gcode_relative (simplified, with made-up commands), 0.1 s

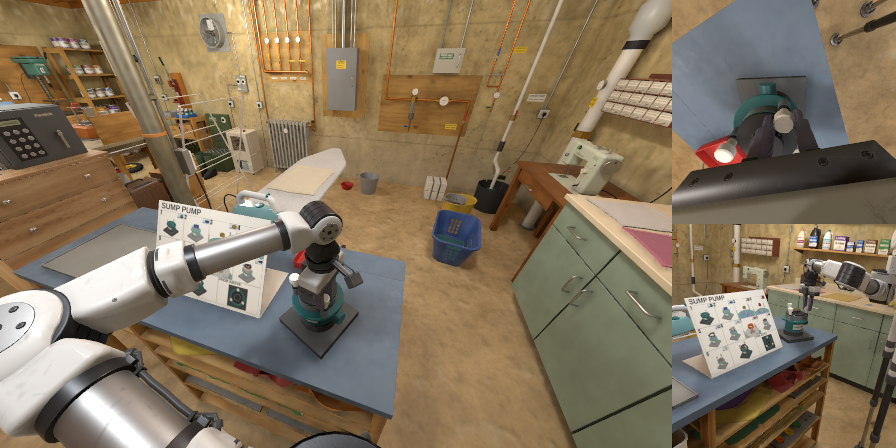R 594 26 172, 0 0 -100, -87 49 0, 27. Base. Camera 258 -1 628, 82 -1 -57, -1 -100 0

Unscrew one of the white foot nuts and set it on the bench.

G91 G1 X0.0 Y0.0 Z0.0 A0.0 B0.0 C12.5 S18.5
